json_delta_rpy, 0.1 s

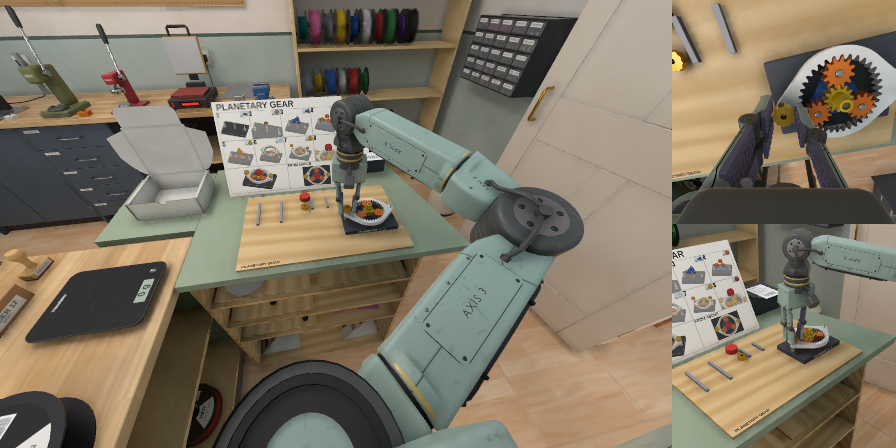R 706 -176 77, 0 0 -100, -31 -95 0, 24. Camera 234 -20 491, 69 -18 -70, -25 -97 0

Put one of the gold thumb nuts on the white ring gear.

{"arm": {"rotation": {"roll": 0.0, "pitch": 0.0, "yaw": -11.3}, "grip": 0.16}}
